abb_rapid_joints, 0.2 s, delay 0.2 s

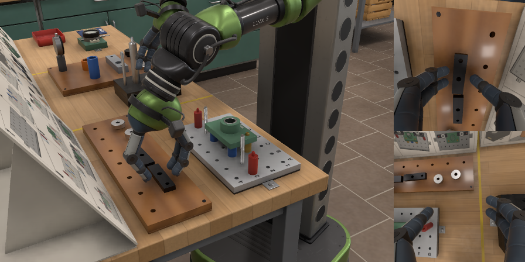R joints -24 -24 117 25 -48 110, 411 -71 128, 46 -5 -89, -25 -97 -7, 88, tips 0 -53 145, 12 52 147, -12 52 147. L joints -8 11 73 11 -46 163, 591 135 43, 0 0 -100, 94 -34 0, 34, tips 0 26 146, 12 -25 146, -12 -25 147. Torso joints 816. Base. Camera 1001 628 468, -63 -61 -48, -68 73 -3
T_ROB_R: MoveAbsJ [-24.2,-23.6,117.0,25.2,-47.9,110.3], vmax, fine, tool0;
T_ROB_R: g_MoveTo 88.3;
T_ROB_R: Set_thumb [0.0,-53.3,145.4];
T_ROB_R: Set_index [11.5,52.0,146.7];
T_ROB_R: Set_middle [-11.5,52.3,146.6];
T_ROB_L: MoveAbsJ [-7.9,11.4,73.0,10.6,-45.7,163.4], vmax, fine, tool0;
T_ROB_L: g_MoveTo 34.5;
T_ROB_L: Set_thumb [0.0,26.4,146.0];
T_ROB_L: Set_index [11.5,-24.9,146.4];
T_ROB_L: Set_middle [-11.5,-25.4,147.2];
Set_torso [815.9];
Set_base [0.0,0.0,0.0];

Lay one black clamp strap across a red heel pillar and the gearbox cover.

T_ROB_R: g_MoveTo 88.9;
T_ROB_R: Set_thumb [0.0,-53.5,145.4];
T_ROB_R: Set_index [11.5,52.7,146.5];
T_ROB_R: Set_middle [-11.5,52.6,146.6];
T_ROB_L: MoveAbsJ [-8.0,11.7,71.3,10.8,-44.2,163.0], vmax, fine, tool0;
T_ROB_L: g_MoveTo 34.6;
T_ROB_L: Set_index [11.5,-25.6,146.7];
T_ROB_L: Set_middle [-11.5,-25.5,147.1];
Set_base [0.1,-0.1,0.0];
